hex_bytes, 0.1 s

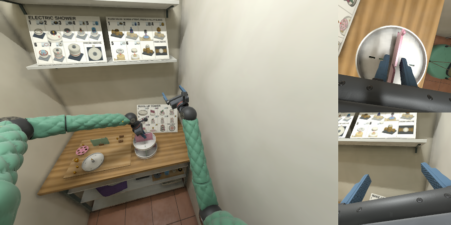R 20 318 665, -41 -24 88, 90 -26 34, 110. L -200 706 636, 35 93 8, 23 0 -97, 24. Base. Camera 1713, 0 59 81, 100 0 0

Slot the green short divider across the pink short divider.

800800800800800800000800800800800800800C90800800800
